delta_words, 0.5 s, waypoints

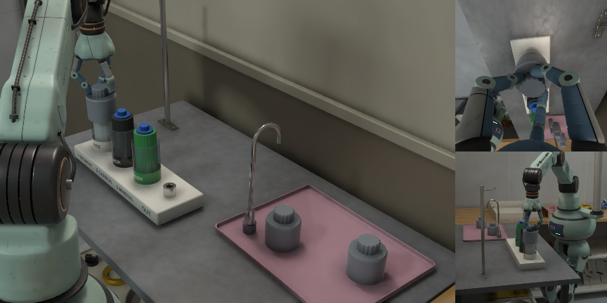R -318 625 1436, 1 100 -1, 100 -1 5, 35, tips 0 -22 144, 23 -6 142, -6 30 142. Base. Camera 1647, 0 49 87, 100 0 0

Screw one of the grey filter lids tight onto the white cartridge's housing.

R right 4 up 1 near 1 ccw 2 open 8t500494500i505502500m495503500 B500500500
